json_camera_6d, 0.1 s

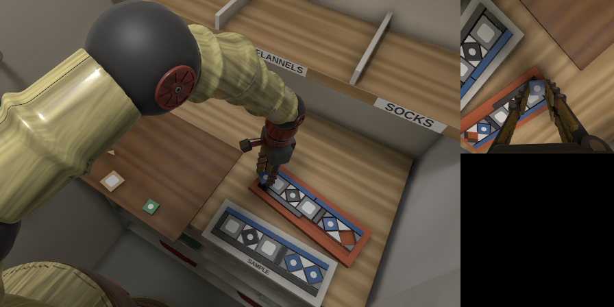R 107 60 906, -5 55 83, -25 -81 52, 35. Base. Camera 845, 3 -56 -83
{"arm": {"position": [0.107, 0.060, 0.906], "rotation": [-0.967, 0.186, -0.176, -0.252, -0.814, 0.523], "gripper": 0.035}, "base": [0.000, 0.000, 0.000]}

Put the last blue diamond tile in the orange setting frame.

{"arm": {"position": [0.157, 0.093, 0.886], "rotation": [-0.977, 0.154, -0.149, -0.210, -0.817, 0.536], "gripper": 0.033}, "base": [0.000, 0.000, 0.000]}
